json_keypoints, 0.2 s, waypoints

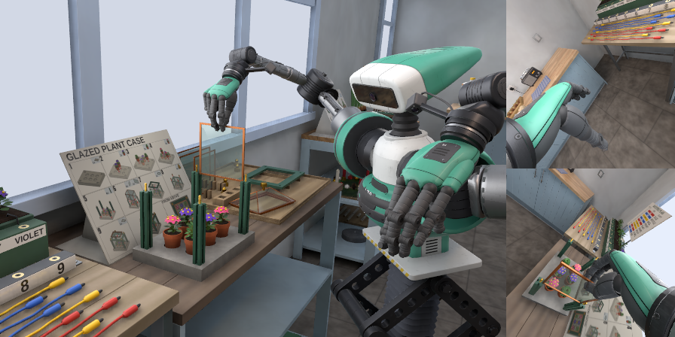R 484 -207 325, 7 7 -100, 63 77 10, 0, tips 14 40 124, 23 53 125, 5 53 125, -10 43 56, -22 42 51. L 300 484 302, 0 1 -100, -91 -42 0, 96, tips 15 12 123, 21 -106 124, 4 -106 125, -13 -107 122, -28 -104 102. Base. Camera 648 1028 550, -20 -94 -26, -98 19 5
{"right": {"points": [475.4, -214.6, 444.7, 477.7, -214.5, 324.3, 490.3, -199.1, 326.2], "thumb": [13.7, 39.8, 123.9], "index": [22.8, 52.9, 124.5], "middle": [4.6, 52.9, 125.4], "ring": [-10.0, 42.9, 55.6], "little": [-21.8, 41.7, 51.2]}, "left": {"points": [299.4, 483.3, 421.7, 246.9, 459.8, 301.5, 352.2, 508.5, 302.0], "thumb": [15.1, 12.0, 123.1], "index": [21.1, -105.7, 124.2], "middle": [4.0, -106.2, 125.3], "ring": [-12.5, -106.9, 121.5], "little": [-28.1, -104.4, 102.2]}, "base": [0.0, 0.0, 0.000]}

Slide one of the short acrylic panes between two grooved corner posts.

{"right": {"points": [475.6, -214.5, 440.7, 477.8, -214.4, 320.3, 490.4, -198.9, 322.3], "thumb": [15.7, 60.7, 115.0], "index": [20.8, 42.8, 119.9], "middle": [5.3, 42.4, 120.3], "ring": [-10.1, 43.1, 55.2], "little": [-21.1, 40.8, 51.9]}, "left": {"points": [299.3, 483.4, 421.7, 246.8, 459.9, 301.5, 352.1, 508.6, 301.9]}, "base": [0.0, 0.1, 0.000]}
